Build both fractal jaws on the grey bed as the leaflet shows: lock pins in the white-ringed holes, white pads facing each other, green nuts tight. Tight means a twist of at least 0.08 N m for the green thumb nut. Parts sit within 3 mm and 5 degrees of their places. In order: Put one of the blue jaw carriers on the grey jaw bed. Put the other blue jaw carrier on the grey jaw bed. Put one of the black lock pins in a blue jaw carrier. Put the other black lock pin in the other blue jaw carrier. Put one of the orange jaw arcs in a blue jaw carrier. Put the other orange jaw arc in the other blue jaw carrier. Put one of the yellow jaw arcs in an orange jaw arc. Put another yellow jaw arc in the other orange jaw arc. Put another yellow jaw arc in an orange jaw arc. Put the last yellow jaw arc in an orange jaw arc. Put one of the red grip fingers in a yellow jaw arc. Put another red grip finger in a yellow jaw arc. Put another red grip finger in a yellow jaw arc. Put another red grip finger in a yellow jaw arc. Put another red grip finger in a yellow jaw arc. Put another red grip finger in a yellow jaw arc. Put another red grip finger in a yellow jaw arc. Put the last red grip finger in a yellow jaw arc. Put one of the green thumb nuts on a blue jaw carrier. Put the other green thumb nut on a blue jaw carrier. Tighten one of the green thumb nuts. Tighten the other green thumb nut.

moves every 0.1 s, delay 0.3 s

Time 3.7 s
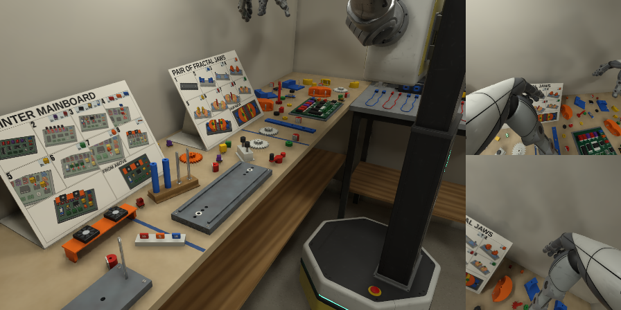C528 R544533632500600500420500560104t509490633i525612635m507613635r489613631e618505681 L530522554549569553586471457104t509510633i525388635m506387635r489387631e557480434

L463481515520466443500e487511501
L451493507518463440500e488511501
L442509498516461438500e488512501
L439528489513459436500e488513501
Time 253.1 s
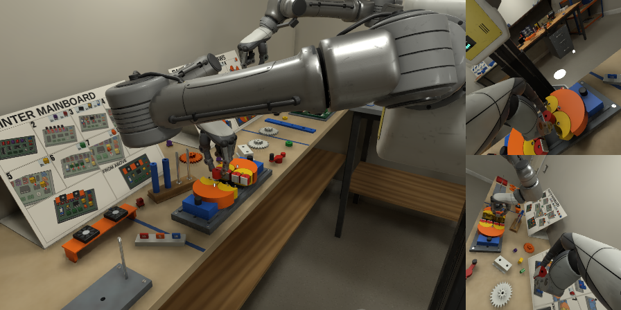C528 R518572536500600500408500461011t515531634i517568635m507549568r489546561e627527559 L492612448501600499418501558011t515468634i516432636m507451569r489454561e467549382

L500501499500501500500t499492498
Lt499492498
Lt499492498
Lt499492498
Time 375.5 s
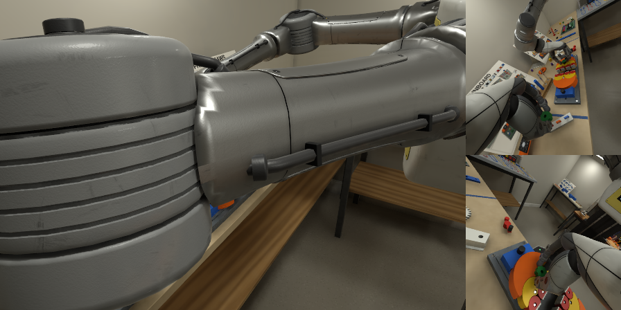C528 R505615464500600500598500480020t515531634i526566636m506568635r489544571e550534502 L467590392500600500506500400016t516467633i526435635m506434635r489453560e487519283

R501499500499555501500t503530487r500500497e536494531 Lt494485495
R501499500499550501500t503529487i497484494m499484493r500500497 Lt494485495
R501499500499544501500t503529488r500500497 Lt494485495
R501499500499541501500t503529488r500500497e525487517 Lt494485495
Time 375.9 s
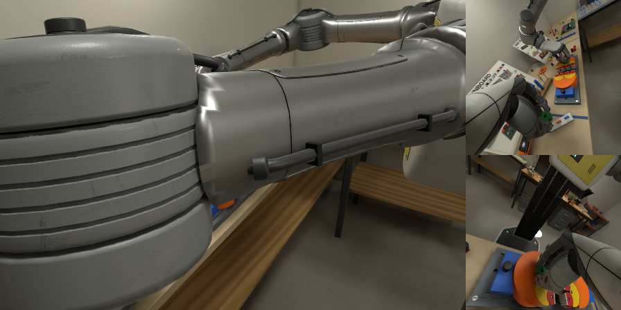C528 R505616464500600501555501416015t516536634i526566635m507568635r489544568e562534514 L467589392500600500506500400016t516467633i526435635m506434635r489453560e487519283

R501499501499539501500t503529488r500501497 Lt494485495
R500499501500537502500t503529488r500501497 Lt494485495
R500500501500535502500t503529488e508474504 Lt494485495
R500500501499532501500t503529488m500485494r500501498e510486505 Lt494485495
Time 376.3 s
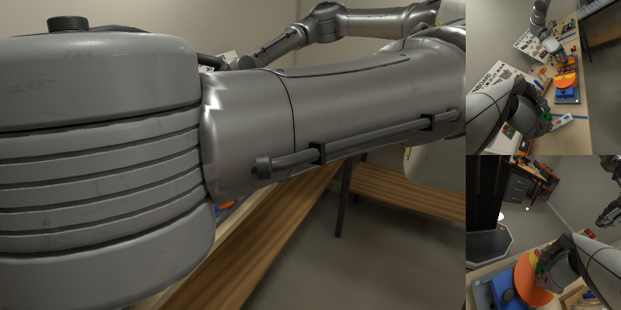C528 R505616464501600501492501400015t516536634i526566635m506568635r489544565e574529524 L467589392500600500506500400016t516467633i526435635m506434635r489453560e487519283

R501501499499530501500t503529488e521517511 Lt494485495e498501503
R502501499499531501500t503530488r500501499 Lt494485495
R502501500500534501500t503530488i497486495r500501499 Lt494485495
R501500501500536501500t503530487 Lt494485495
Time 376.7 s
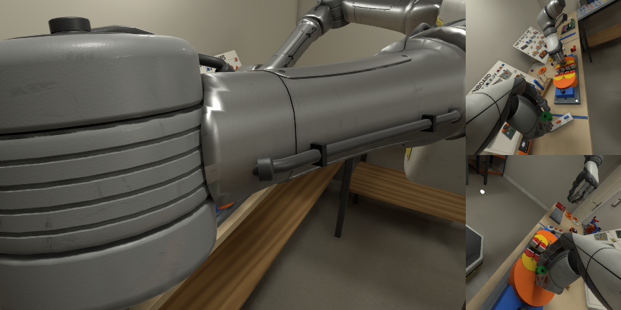C528 R505615464501600501444501417015t516536634i526565635m507568635r489545561e580520527 L467589392500600500506500400016t516467633i526435635m506434635r489453560e487520283

R500500500501538502500t503530487 Lt494485496
R500500501501534502500t503530487 Lt494485496
R500500501500520501500t503530487 Lt494485495
R500500501500507501500t503530487i498486495m498485493 Lt494485495
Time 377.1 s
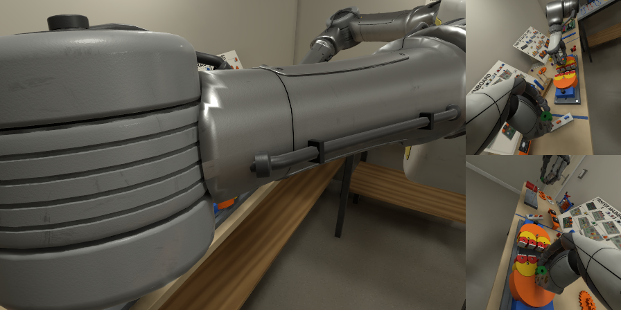C528 R505615464501600500413501452015t516535634i525565635m508568635r489546560e591538531 L467589392500600500506500400016t516467633i526435635m506434635r489453560e487519283

Rt502530488 Lt494485495
Rt502530487 Lt494485495
R500500501501503500500t502530488 Lt494485495
R500500501501509500500t502530488 Lt494485495
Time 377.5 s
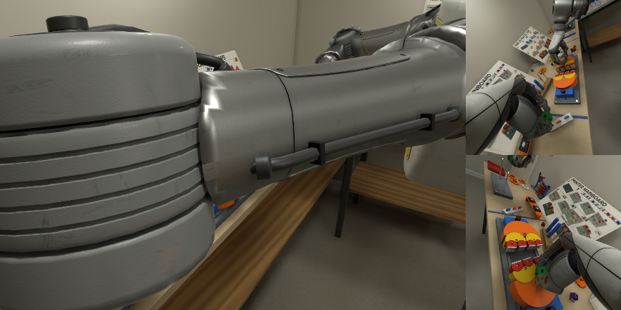C528 R505615464500600499402500481015t516535634i525565635m507568635r489546560e594550530 L467589392500600500506500400016t516467634i526435635m506435635r489453560e487519283

R500500501501514500500t502530487 Lt494485495
R500500501500518500500t502530487e493514493 Lt494485495
R500500501500520500500t502530487m500487494 Lt494485495
R500500501501521500500t502530487 Lt494485495
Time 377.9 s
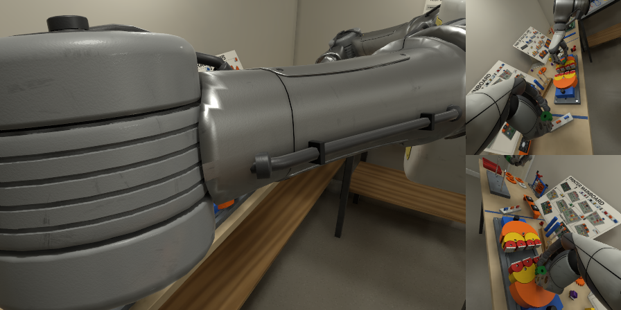C528 R505615464500600500401500486014t516535634i526565635m506566634r489546560e593551529 L467589392500600500506500400016t516467634i526435635m506435635r489453560e487519283

R500500501501519500500t502530487 Lt494485495
R500501501501512500500t502530487 Lt494485495
Rt502530488 Lt494485495
Rt502530487 Lt494485495
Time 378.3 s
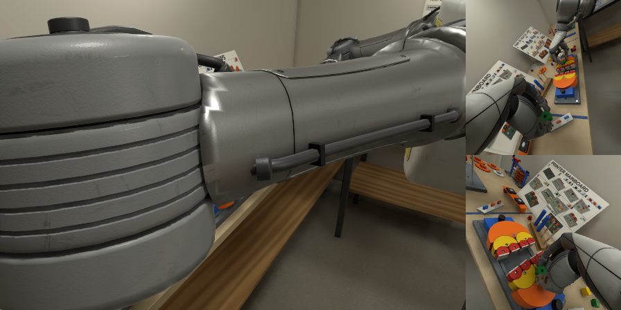C528 R505615464500600499400500509014t516536634i526565635m505566634r489546560e591557526 L467589392500600500506500400016t516467634i526435635m506435635r489453560e487520283

Rt502530487 Lt494485495
Rt501520493i498491497m501491496 Lt494485495
Rt500505499i499498500m500498500 Lt494485495
Rt500499500i500501500m499500500 Lt494485495
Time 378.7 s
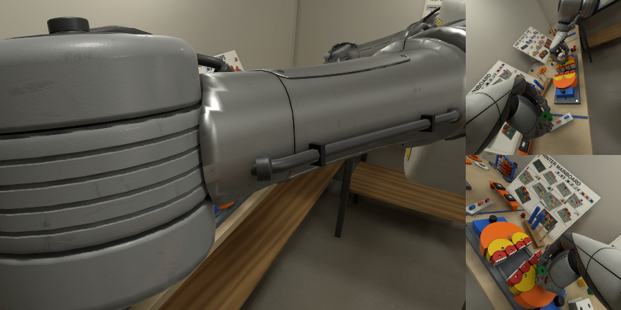C528 R505615464499600500403499522014t516535634i526564635m505566634r489546560e590560525 L467589392500600500506500400016t516467634i526435635m506435635r489453560e487520283

Rm499501500 Lt494485495
Ri500501500 Lt494485495
R501499501t500501499i500501500m500502500 Lt494485495
Rt500499499i500504500m500504500 Lt494485495
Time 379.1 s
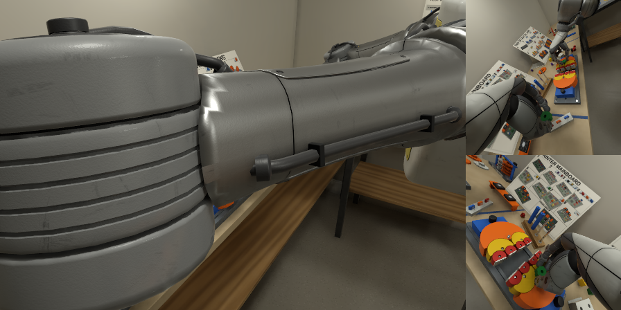C528 R505616464499600500403499523018t515532634i527565635m505567635r489546560e589560525 L467589392500600500506500400016t516467633i526435635m506435635r489453560e487520283

Rt499495499i500509499m501508500r500498504 Lt494485495
Rt499494500i499509500r500499506 Lt494485495
Rr500499507 Lt494485495
Rt500498501i499502501m501501501r500499506 Lt494485495
R502498500r500499505 Lt494485495
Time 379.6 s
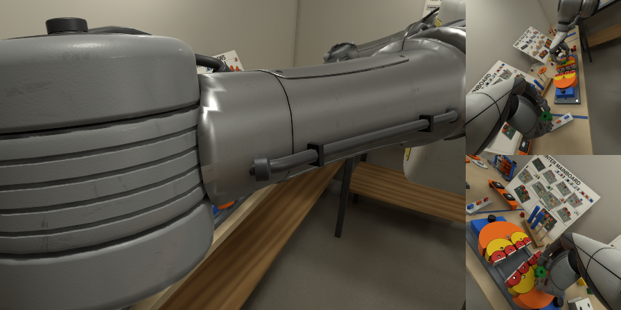C528 R504616464500600500403500523025t515529634i527570635m505572635r489546561e589560525 L467589392500600500506500400016t516467633i526435635m506435635r489453560e487520283

R501496500500493500500t500501500r500499503 Lt494485495
R501496500500472499500e509474513 Lt494485495
R502496501500453499500r500500501e512457518 Lt494485495
R503497501499445500500e505445516 Lt494485495
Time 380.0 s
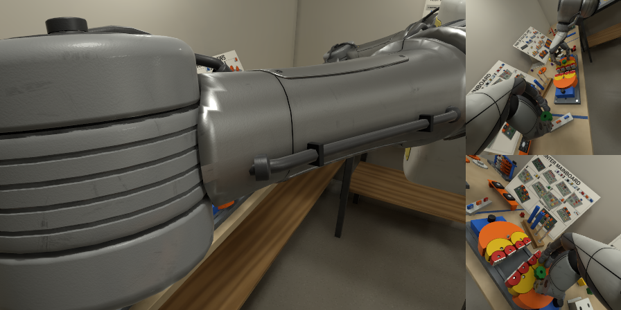C528 R505615464500600500403500523035t514525634i526576636m507576635r489544569e589560525 L467589392500600500506500400016t516467633i526435635m506435635r489453560e487519283

R502498501498447500500 Lt494485495
R500498501498457500500 Lt494485495
R500497501498466500500 Lt494485495
R501498501499470500500e470450487 Lt494485495
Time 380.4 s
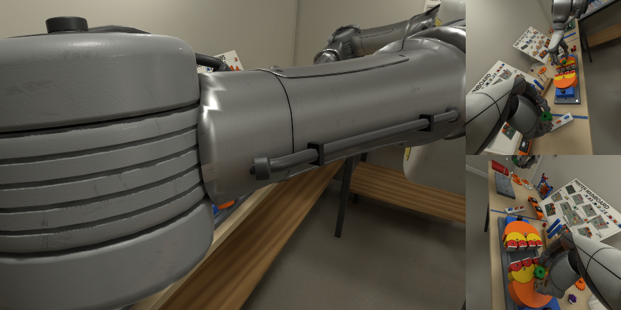C528 R505615464501600502403501478034t514526634i525576636m507576636r489544571e592545530 L467589392500600500506500400016t516467633i526435635m506435635r489453560e487520283

R500498502500471500500e474472487 Lt494485495
R500498500500469500500e486507493 Lt494485495
R502498498500467499500 Lt494485495
R503498499499464499500 Lt494485495
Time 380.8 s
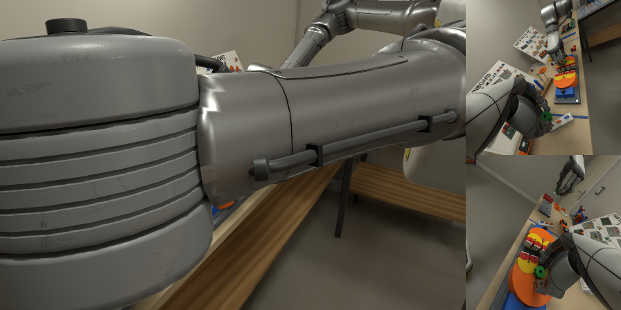C528 R505615464500600501436500423034t514526634i525576636m507576636r489544571e583522529 L467589392500600500506500400016t516467633i526435635m506435635r489453560e487519283

R502499499500455499500 Lt494485495
R502499499500447499500 Lt494485495
R501499498500443499500e457518469 Lt494485495
R501500498500442498500 Lt494485495
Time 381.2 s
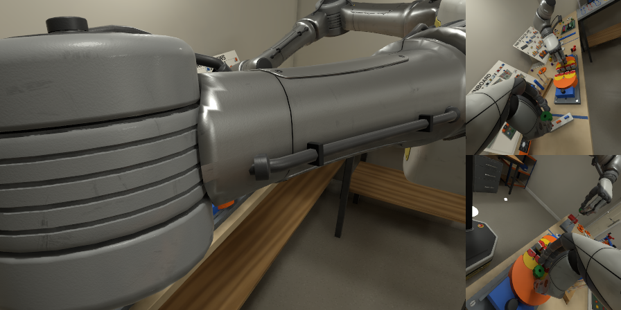C528 R504614465499600501478501403034t514526634i525576636m507576636r489544571e578527526 L467589392500600500506500400016t516467633i526435635m506435635r489453560e487519283

R501499499501442498500e456503462 Lt494485495
R502500499501442499500t500502500i500497500m500497500 Lt494485495
R502500500501441499500t501504500i500494500m500494500e465500464 Lt494485495
R502502500501447499500t501504500i500494500 Lt494485496
